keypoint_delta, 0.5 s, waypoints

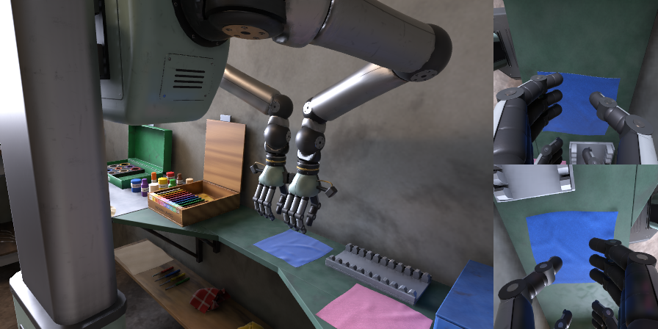R 166 365 815, -1 100 0, -75 -1 -66, 34, tips 0 -27 145, 23 25 146, 0 25 146, -23 25 147. L 88 366 901, -1 100 -1, 76 2 65, 34, tips 0 27 145, 23 -25 147, 0 -25 147, -23 -25 146. Base. Camera 454, 1 24 97, 100 -2 0

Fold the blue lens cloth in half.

R518525484503501500496499495t500500500i500500500m500500500r500500500 L519525485503500502496499497t500499500i500500500m500500500r500500500 B500500500
